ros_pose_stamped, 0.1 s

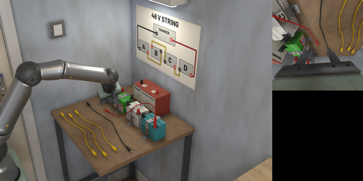R 617 35 907, 16 46 -87, -99 12 -12, 66. Camera -4 -1161 1722, 48 73 -49, 83 -56 -1
pose: {position: {x: 0.6171, y: 0.0350, z: 0.9074}, orientation: {x: -0.653, y: 0.714, z: 0.121, w: 0.221}}
gripper: {position: 0.0658}

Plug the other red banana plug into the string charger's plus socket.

pose: {position: {x: 0.6227, y: 0.0594, z: 0.8979}, orientation: {x: -0.605, y: 0.740, z: 0.168, w: 0.241}}
